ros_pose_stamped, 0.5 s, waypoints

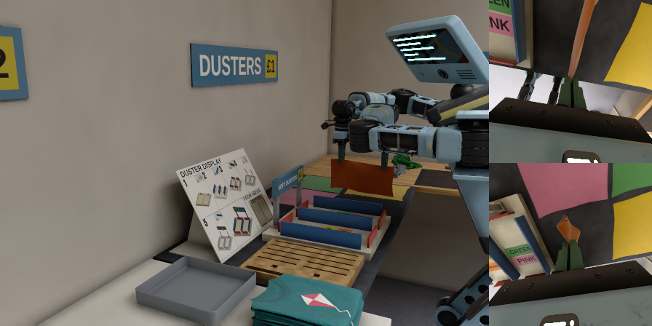R 529 -163 191, 0 0 -100, -1 -100 0, 2. L 359 -162 179, 0 -1 -100, -1 -100 1, 2. Base. Camera 79 1514 551, 46 -86 -21, -88 -47 -1
right_pose: {position: {x: 0.5290, y: -0.1629, z: 0.1911}, orientation: {x: -1.000, y: 0.007, z: 0.000, w: 0.000}}
right_gripper: {position: 0.0021}
left_pose: {position: {x: 0.3585, y: -0.1617, z: 0.1791}, orientation: {x: 1.000, y: -0.006, z: 0.000, w: 0.003}}
left_gripper: {position: 0.0022}
base: {forward: 0.0000, left: 0.0000, turn_left: 0.000}

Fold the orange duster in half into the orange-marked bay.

right_pose: {position: {x: 0.5494, y: -0.1369, z: 0.2086}, orientation: {x: -1.000, y: 0.000, z: -0.002, w: -0.003}}
right_gripper: {position: 0.0000}
left_pose: {position: {x: 0.3789, y: -0.1375, z: 0.2092}, orientation: {x: 1.000, y: 0.002, z: 0.001, w: 0.003}}
left_gripper: {position: 0.0000}
base: {forward: 0.0001, left: 0.0001, turn_left: 0.000}
